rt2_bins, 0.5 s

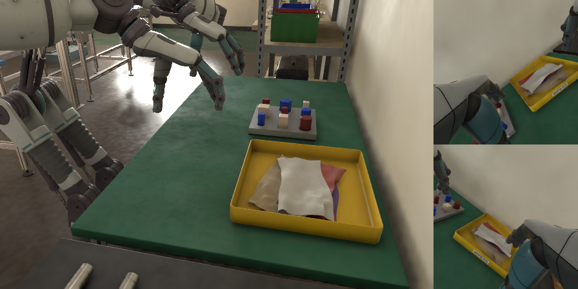R 611 -349 1028, 14 0 -99, 98 11 14, 119, tips 22 -14 152, 30 128 154, 5 130 155. L 610 -75 1028, 14 0 -99, -98 11 -14, 119, tips 21 14 152, 30 -130 153, 6 -130 154. Base. Camera 840 -1034 1303, -20 86 -47, 97 23 0

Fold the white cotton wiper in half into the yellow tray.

0 115 133 132 128 128 128 0 128 128 128 128 128 128 128 128 128 115 139 132 127 127 130 0 128 128 128 128 128 128 128 128 128 128 128 128
